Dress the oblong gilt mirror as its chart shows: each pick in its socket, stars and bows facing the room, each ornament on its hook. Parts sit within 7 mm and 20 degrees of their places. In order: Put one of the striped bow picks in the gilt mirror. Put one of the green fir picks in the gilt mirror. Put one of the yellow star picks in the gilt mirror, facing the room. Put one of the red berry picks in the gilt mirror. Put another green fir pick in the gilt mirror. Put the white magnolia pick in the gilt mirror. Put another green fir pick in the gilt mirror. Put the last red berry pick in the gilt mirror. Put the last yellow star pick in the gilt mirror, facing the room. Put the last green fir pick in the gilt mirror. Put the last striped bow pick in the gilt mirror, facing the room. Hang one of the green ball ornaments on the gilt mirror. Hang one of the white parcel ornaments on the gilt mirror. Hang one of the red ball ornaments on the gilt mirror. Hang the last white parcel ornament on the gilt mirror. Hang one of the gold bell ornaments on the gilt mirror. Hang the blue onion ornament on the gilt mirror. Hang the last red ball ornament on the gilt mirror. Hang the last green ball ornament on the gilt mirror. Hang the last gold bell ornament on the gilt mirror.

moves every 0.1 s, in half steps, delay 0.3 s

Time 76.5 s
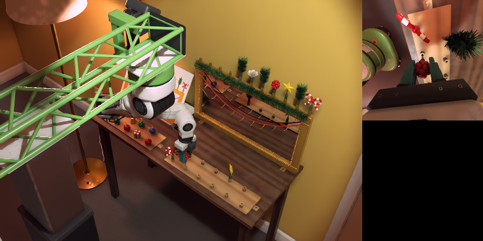C542 R503851581500600500565500576034e425763571

R532384544
R542392556
R550400565
R554404570
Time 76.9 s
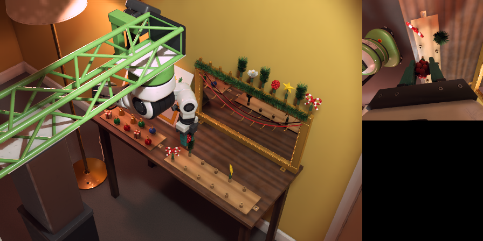C542 R506825585500600500565500576034e425753580

R555406574
R555406574
R554406572
R553406571
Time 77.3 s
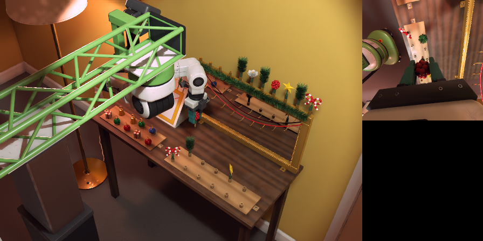C542 R518801601500600500565500576034e436743592

R554406572
R555408574
R558412574
R562422579e577440526
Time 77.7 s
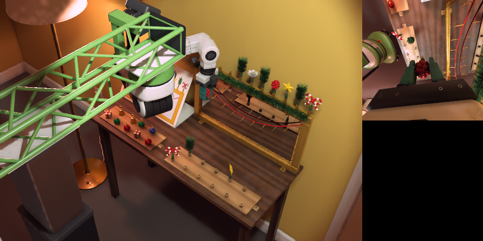C542 R529781617500600500565500576034e449731602

R567438588e592448521
R570462588e595466513
R569492583e597480506
R553520565e577494500
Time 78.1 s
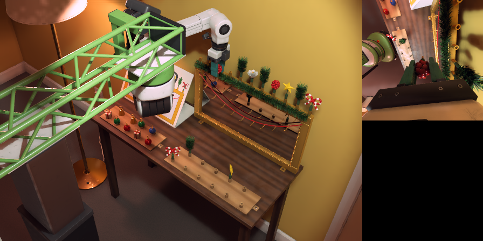C542 R541765632500600499565501576034e466719607

R529544541e546512498
R511546519e516518497
R502526506
hold
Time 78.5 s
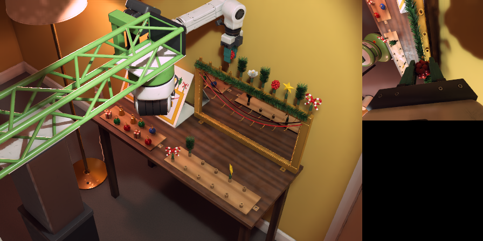C542 R554766648500600499565501576034e483717608

hold
hold
R497510500
R497520500
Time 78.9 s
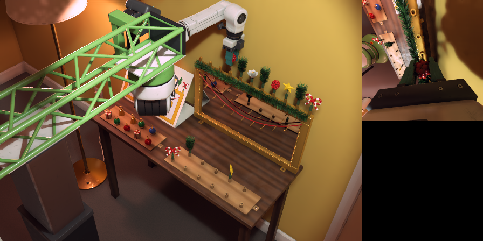C542 R555769649500600500565500576034e483719608

R497524500
R500524500
R500524500
R500522500
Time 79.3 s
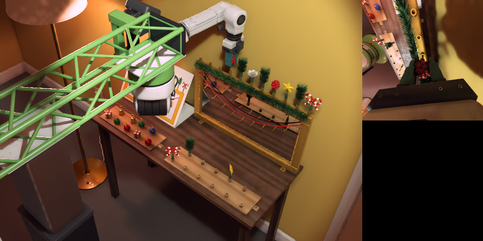C542 R554772649500600500565500576034e483721607

R499514498
hold
R500498500
hold
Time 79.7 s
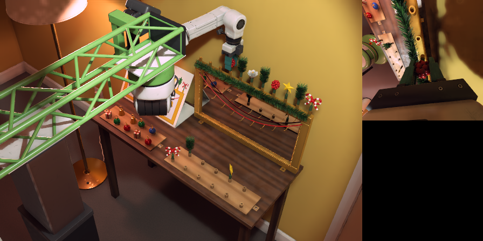C542 R554777649500600500565500576034e483723607

R500498500500500500517
hold
hold
hold
hold
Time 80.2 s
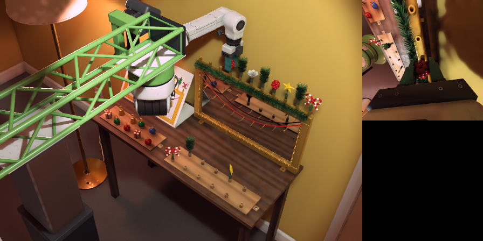C542 R554777649500600500565500576043e483723607

hold
R495498504
R474488522
R450478537
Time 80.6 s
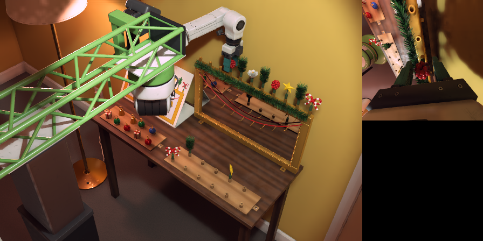C542 R554777649500600500565500576051e483723607

R436478533
R431484512500504500500
R426494471500512500500e412504496
R423508432500516500500e392518487
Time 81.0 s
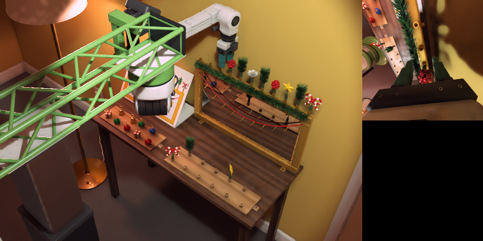C542 R545774655500600500565500576051e478722608

R431522404500520500500e391534477
R446534394498520501500e408540473
R472546390498520501500
R497560389498522501500
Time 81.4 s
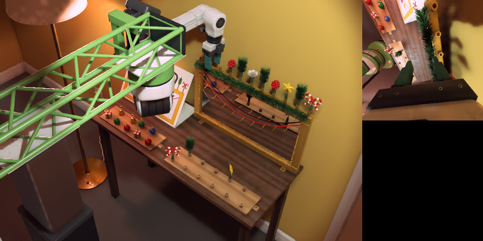C542 R530775643500600501573499568051e457725605

R520568394497522500500
R535572399497520500500
R542574404498520501500e525544492
R544574404500522500500
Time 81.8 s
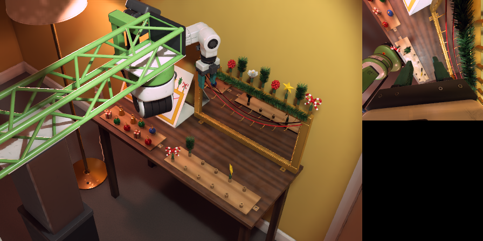C542 R528787620500600501583500556051e448736600

R544574404500522500500
R544574404500520500500
R544574407500520500500
R544574407499522498500
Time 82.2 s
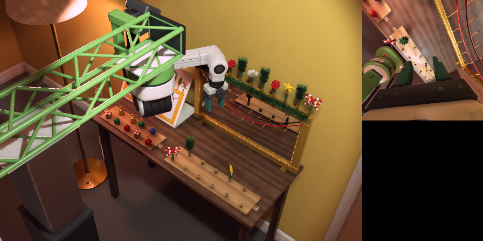C542 R538806597500600501591500541051e454746598

R544574407499522498500
R541576410500520500500
R537578421500518500500
R532580433500514500500
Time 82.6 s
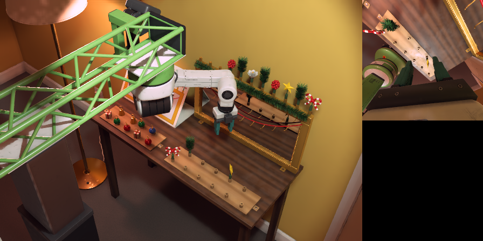C542 R548822577500600500597500526051e465756595

R522582452500508500500
R514582470
R505582488
R502582496
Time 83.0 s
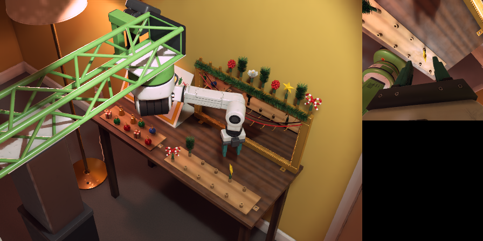C542 R553837565499600500598500517051e475765589

R500574500
R498560501
R498534501
hold
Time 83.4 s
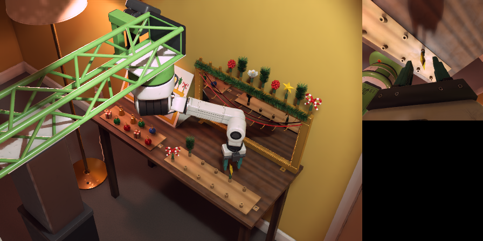C542 R554856564499600500598501517051e478772584

hold
R500498500
hold
hold
R500500500500500500460
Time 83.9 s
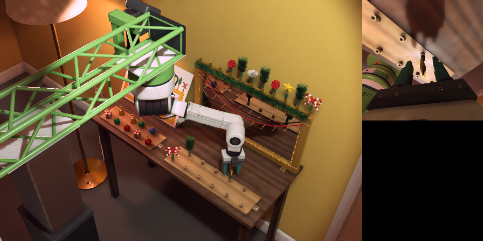C542 R554859564500600500598500517051e478774583

R500500500500500500460
R500498500500500500460
hold
R500500500500500500460
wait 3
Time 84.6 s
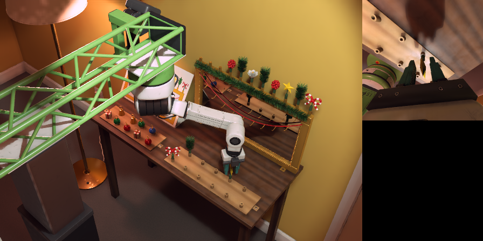C542 R554859564500600500598500517028e478774583

hold
hold
R500478500
R500442500e494476524
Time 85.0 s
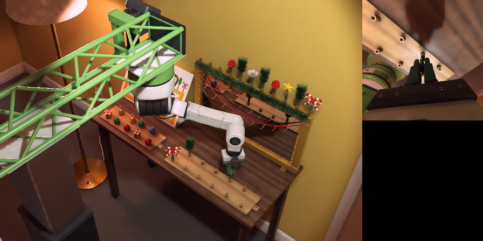C542 R554859564500600500598500517013e478774583

R498408507
R493386522
R488380542498494501500
R484384561498486501500
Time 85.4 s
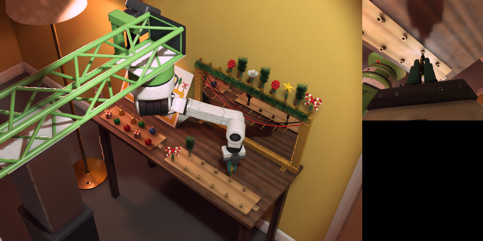C542 R554848564500600500598500517013e477769587

R480392575500480500500
R476398583500480500500
R478402588500480500500
R476402589498478501500
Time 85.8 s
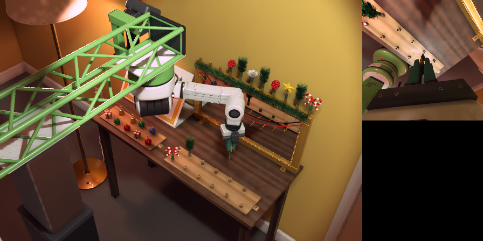C542 R550821578500600500596499528013e470758594

R476402589498478501500
R478402588501480502500e475438524
R478402588501480502500e480436523
R476402586500480500500e482438518
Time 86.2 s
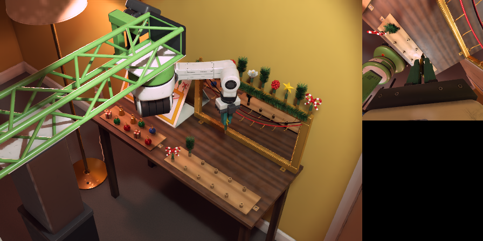C542 R546802595500600499591500541013e463747599

R476404586500480500500
R476404586500480500500e487428516
R479404589500480500500e492408518
R480404593501480502500e500424513
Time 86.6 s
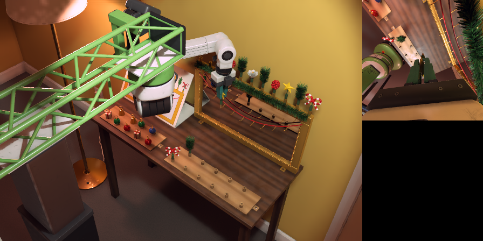C542 R540781614500600500584500554013e459734604

R491414600503478500500e526464509
R506432608502478499500e550482510
R520460609500480500500e573480511
R532490605501482502500e582468509
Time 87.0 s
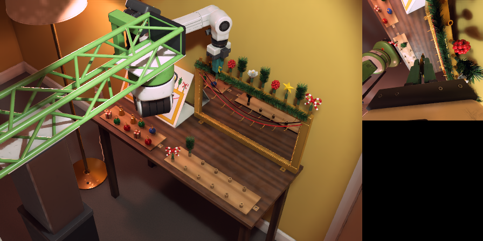C542 R537761634500600500575500566013e461719607

R533522582503488500500e573480506
R522544550503494500500e545502501
R510546523
R504526507
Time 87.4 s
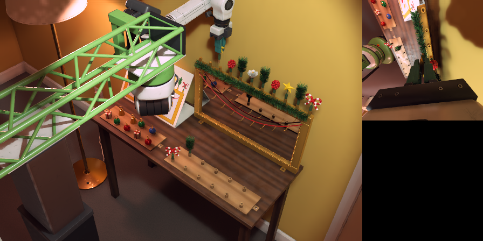C542 R542758655500600499566501575013e477714608

hold
hold
hold
R497510500
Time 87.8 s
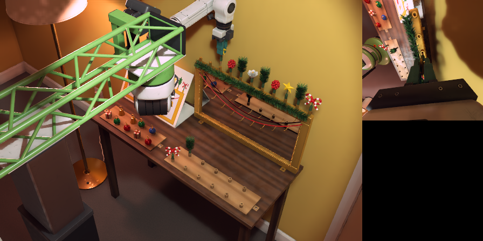C542 R544763658500600500565500576013e479716608

R496520498
R496524498
R499524498
R500524500
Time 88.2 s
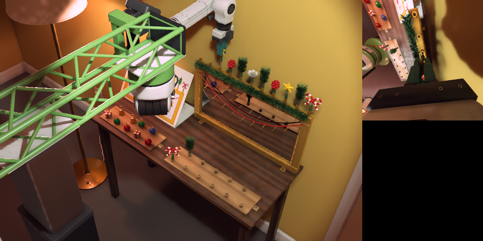C542 R543766658500600500565500576013e479717608

R500522500
R500512500
hold
hold
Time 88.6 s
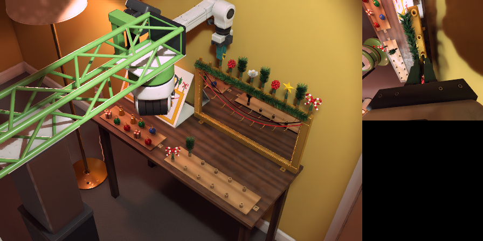C542 R543771658500600500565500576013e478720608

R499500498500500500540
hold
hold
R500498500
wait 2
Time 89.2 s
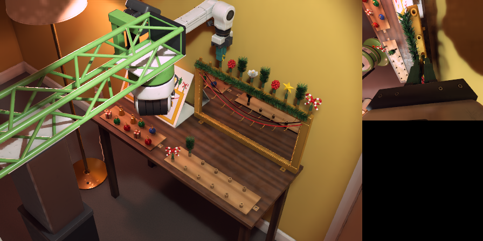C542 R543771658500600500565500576019e478721608

hold
hold
R497498503
R476488521
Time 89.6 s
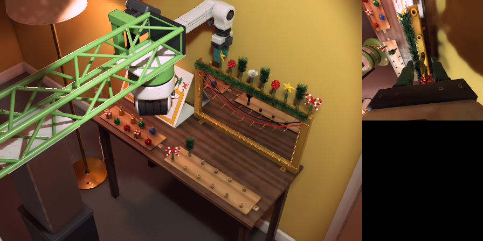C542 R543771658500600500565500576053e478721608

R450480537
R435480535
R434488515
R431506475e413512490
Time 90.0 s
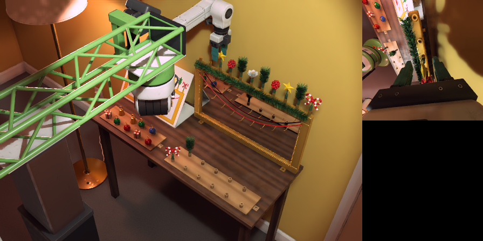C542 R536769663500600500565500576053e477719608

R425524437
R427538415
R435550408
R448566408
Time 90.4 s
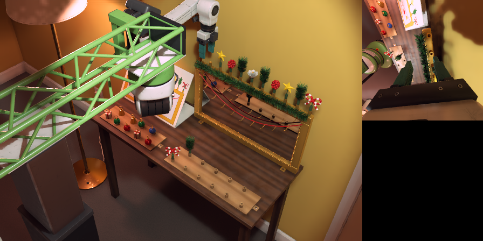C542 R523770658500600500565500576053e460722606

R462578409e431562456
R476588413e448562458
R485594418e462564459
R493598421e472566458
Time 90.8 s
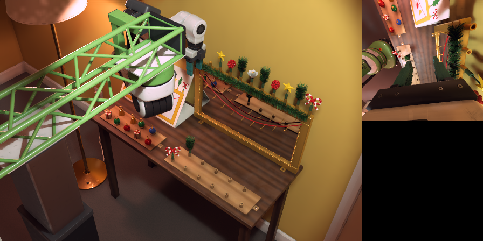C542 R511784639500600500565500576053e441735597

R498600423e479564457
R498600423
R499600425
R498602430500500500500
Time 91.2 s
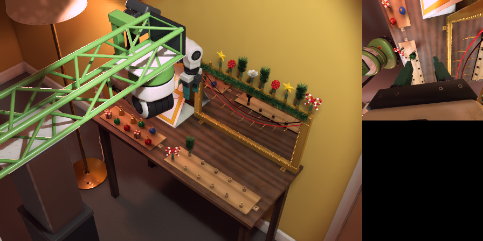C542 R509805622500600500565500576053e434749588

R499602438
R499594453
R498586467
R499582480
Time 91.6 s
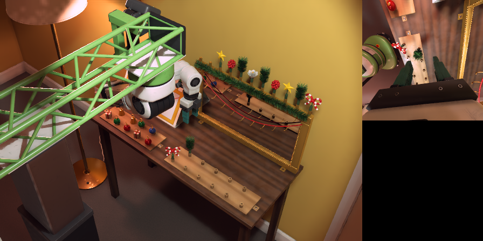C542 R509827608500600500565500576053e432762578

R499584490
R499584498
R500582500
R500572500
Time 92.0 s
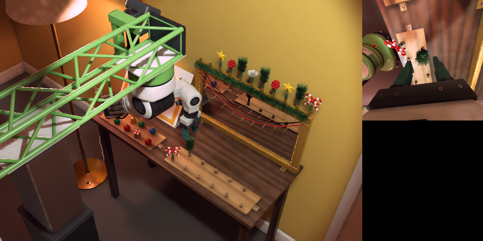C542 R508848603500600500565500576053e433770572

R500558500
R500534500
hold
hold
